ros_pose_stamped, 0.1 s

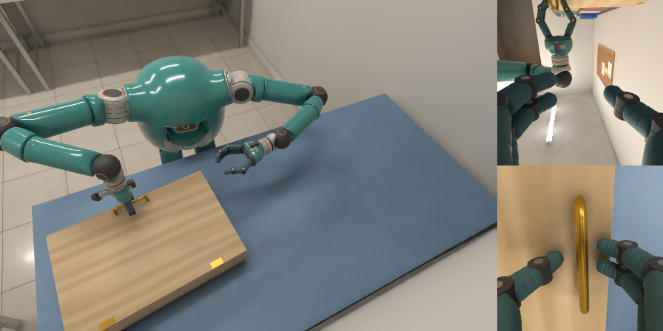R 397 -249 121, -1 -1 -100, -98 -22 1, 32, tips 0 -25 145, 12 24 146, -12 24 146. L 396 87 238, 21 -98 -1, 97 21 7, 46, tips 0 32 145, 12 -31 147, -12 -31 147. Base. Camera 938 -46 1030, -53 22 -82, 31 95 5
right_pose: {position: {x: 0.3973, y: -0.2490, z: 0.1215}, orientation: {x: 0.781, y: -0.624, z: -0.001, w: 0.005}}
right_gripper: {position: 0.0321}
right_thumb: {thumb_x: 0.0000, thumb_y: -0.0253, thumb_z: 0.1452}
right_index: {index_x: 0.0115, index_y: 0.0241, index_z: 0.1463}
right_middle: {middle_x: -0.0115, middle_y: 0.0238, middle_z: 0.1463}
left_pose: {position: {x: 0.3963, y: 0.0868, z: 0.2384}, orientation: {x: 0.465, y: 0.537, z: -0.420, w: 0.564}}
left_gripper: {position: 0.0462}
left_thumb: {thumb_x: 0.0000, thumb_y: 0.0322, thumb_z: 0.1453}
left_index: {index_x: 0.0115, index_y: -0.0311, index_z: 0.1467}
left_middle: {middle_x: -0.0115, middle_y: -0.0311, middle_z: 0.1468}
base: {forward: 0.0000, left: 0.0000, turn_left: 0.000}

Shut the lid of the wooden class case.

right_pose: {position: {x: 0.3971, y: -0.2492, z: 0.1215}, orientation: {x: 0.781, y: -0.624, z: -0.001, w: 0.005}}
right_gripper: {position: 0.0360}
right_thumb: {thumb_x: 0.0000, thumb_y: -0.0273, thumb_z: 0.1452}
right_index: {index_x: 0.0115, index_y: 0.0256, index_z: 0.1463}
right_middle: {middle_x: -0.0115, middle_y: 0.0254, middle_z: 0.1463}
left_pose: {position: {x: 0.3960, y: 0.0867, z: 0.2386}, orientation: {x: 0.465, y: 0.537, z: -0.420, w: 0.564}}
left_gripper: {position: 0.0467}
left_thumb: {thumb_x: 0.0000, thumb_y: 0.0321, thumb_z: 0.1453}
left_index: {index_x: 0.0115, index_y: -0.0307, index_z: 0.1468}
left_middle: {middle_x: -0.0115, middle_y: -0.0312, middle_z: 0.1468}
base: {forward: -0.0001, left: -0.0002, turn_left: 0.000}
